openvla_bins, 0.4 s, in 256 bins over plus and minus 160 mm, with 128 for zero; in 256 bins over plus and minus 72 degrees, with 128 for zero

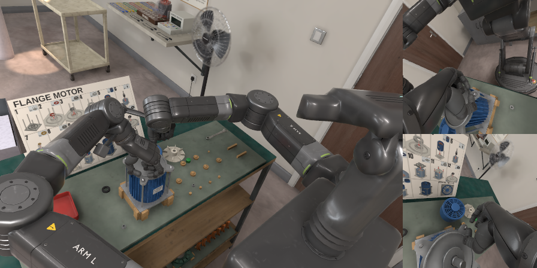R -154 37 881, -18 80 57, 8 -56 82, 6, tips 18 32 106, 18 62 108, 7 43 74, -10 41 66, -21 39 59. L -166 123 772, -16 76 62, -99 -13 -10, 6, tips 18 -31 106, 18 -62 108, 6 -44 74, -10 -40 66, -21 -39 60. Base. Camera 1664, 17 -76 -62

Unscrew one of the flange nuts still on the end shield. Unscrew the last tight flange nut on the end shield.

125 138 136 128 128 128 15 128 128 128 128 128 128 128 128 128 128 128 128 128 128 128 126 138 135 128 128 128 17 128 128 128 128 128 128 128 128 128 128 128 128 128 128 128 128 128 128
